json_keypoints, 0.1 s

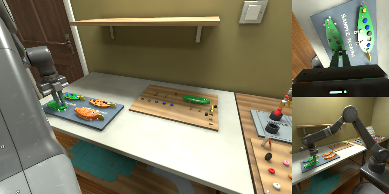R 436 490 50, 0 0 -100, 98 -22 0, 11. Base. Camera 67 -121 421, 78 34 -53, 38 -93 -3
{"arm": {"points": [435.3, 490.0, 169.6, 420.6, 493.4, 49.6, 450.4, 486.7, 49.7]}, "base": [0.0, 0.0, 0.000]}

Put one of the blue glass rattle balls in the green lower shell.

{"arm": {"points": [435.2, 489.9, 165.4, 421.5, 493.1, 45.3, 449.5, 486.9, 45.4]}}
